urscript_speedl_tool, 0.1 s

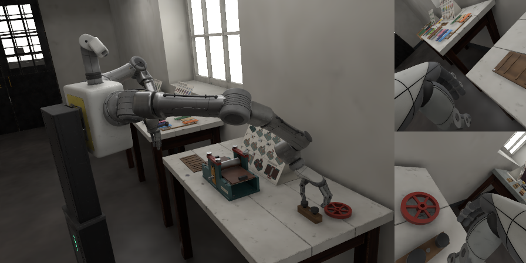R 398 690 1101, -1 100 -1, 79 1 -61, 64, tips 12 11 134, 25 91 135, 7 91 135, -11 91 131. L -302 631 1751, 0 100 0, 13 0 -99, 38, tips 14 -24 134, 25 -78 136, 6 -78 136, -11 -78 131. Base. Camera 794, -3 31 95, 99 11 0

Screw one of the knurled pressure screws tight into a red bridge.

speedl(in_tool([0.000, 0.000, 0.000, 0.00, 0.00, 0.00]), a=5) # right
rq_move(97) # right
set_thumb([0.000, 0.000, 0.000]) # right
set_index([0.000, 0.000, 0.000]) # right
set_middle([0.000, 0.000, 0.000]) # right
set_ring([0.000, 0.000, 0.000]) # right
speedl(in_tool([0.000, 0.000, 0.000, 0.00, 0.00, 0.00]), a=5) # left
rq_move(162) # left
set_thumb([0.000, 0.000, 0.000]) # left
set_index([0.000, 0.000, 0.000]) # left
set_middle([0.000, 0.000, 0.000]) # left
set_ring([0.000, 0.000, 0.000]) # left
set_base([0.000, 0.000, 0.00])
